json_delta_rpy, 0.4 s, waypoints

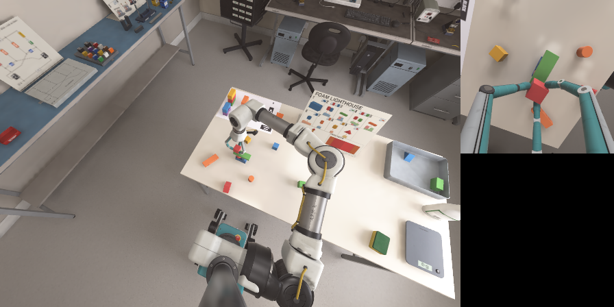R 536 143 133, -1 0 -100, -99 12 1, 35, tips 0 -22 199, 21 12 199, -23 12 199. Camera 131 20 989, 38 16 -91, 38 -93 0

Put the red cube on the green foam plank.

{"arm": {"position": {"x": 2.5, "y": 0.5, "z": -6.4}, "rotation": {"roll": 0.1, "pitch": -0.3, "yaw": 1.8}, "grip": 0.12, "thumb": {"thumb_x": 0.0, "thumb_y": 5.3, "thumb_z": -1.1}, "index": {"index_x": -10.2, "index_y": -4.8, "index_z": -3.0}, "middle": {"middle_x": 10.1, "middle_y": -4.3, "middle_z": -2.4}}}
